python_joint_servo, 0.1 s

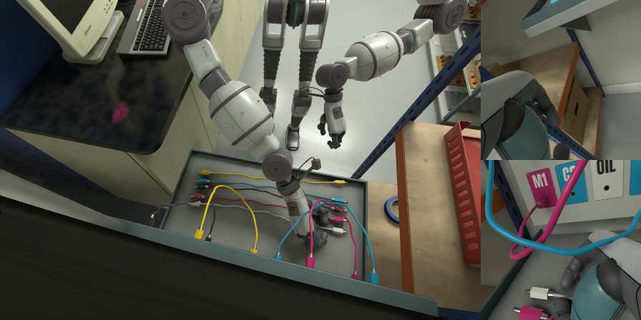R joints 74 14 -102 58 24 -13 118, 842 145 800, 6 70 -71, 100 -9 0, 6, tips 26 39 133, 27 78 135, 9 54 93. L joints 17 39 -53 115 -9 -84 89, 455 175 704, 1 0 -100, -88 -48 -1, 17, tips 24 -32 133, 26 -84 135, 9 -54 93. Torso joints 555. Base. Camera 1015 -30 1539, -45 -14 -88, -15 99 -7
right.servo_j([1.300, 0.238, -1.781, 1.010, 0.422, -0.219, 2.055])
right.gripper.move(0.006)
right.move_thumb(0.026, 0.039, 0.133)
right.move_index(0.027, 0.078, 0.135)
right.move_middle(0.009, 0.054, 0.093)
left.servo_j([0.296, 0.689, -0.927, 2.011, -0.157, -1.460, 1.548])
left.gripper.move(0.017)
left.move_thumb(0.024, -0.032, 0.133)
left.move_index(0.026, -0.084, 0.135)
left.move_middle(0.009, -0.054, 0.093)
torso.move(0.555)
base.move(0.000, 0.000, 0.000)

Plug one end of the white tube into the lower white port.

right.servo_j([1.296, 0.237, -1.776, 1.006, 0.417, -0.217, 2.054])
right.move_thumb(0.024, 0.039, 0.134)
right.move_index(0.027, 0.077, 0.135)
left.servo_j([0.299, 0.689, -0.926, 2.011, -0.156, -1.461, 1.547])
left.move_index(0.025, -0.085, 0.135)
